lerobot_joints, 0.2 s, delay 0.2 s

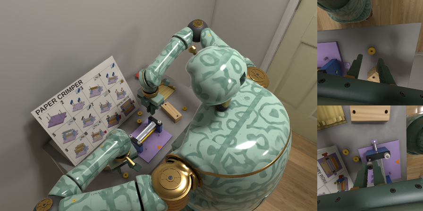R joints 110 23 -106 115 120 -89 27, 400 -57 132, 0 0 -100, -100 1 0, 14. L joints 95 55 -105 140 102 -95 97, 327 201 74, 1 -1 -100, 31 95 -1, 37. Torso joints 286. Base. Camera -37 448 996, 39 -50 -78, -78 -62 1
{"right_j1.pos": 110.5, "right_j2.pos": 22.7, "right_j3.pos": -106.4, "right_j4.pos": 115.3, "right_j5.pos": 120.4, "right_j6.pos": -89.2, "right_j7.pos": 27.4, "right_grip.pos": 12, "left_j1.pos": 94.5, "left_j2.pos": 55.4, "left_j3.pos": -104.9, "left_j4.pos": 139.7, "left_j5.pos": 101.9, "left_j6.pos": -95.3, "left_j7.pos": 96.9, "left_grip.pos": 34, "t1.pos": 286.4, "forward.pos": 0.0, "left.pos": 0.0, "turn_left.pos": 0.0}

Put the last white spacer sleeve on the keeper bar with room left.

{"right_j1.pos": 110.4, "right_j2.pos": 22.7, "right_j3.pos": -106.4, "right_j4.pos": 115.3, "right_j5.pos": 120.4, "right_j6.pos": -89.2, "right_j7.pos": 27.3, "right_grip.pos": 6, "left_j1.pos": 91.7, "left_j2.pos": 55.5, "left_j3.pos": -106.2, "left_j4.pos": 138.5, "left_j5.pos": 98.3, "left_j6.pos": -94.2, "left_j7.pos": 98.3, "left_grip.pos": 34, "t1.pos": 286.4, "forward.pos": 0.1, "left.pos": 0.1, "turn_left.pos": 0.0}
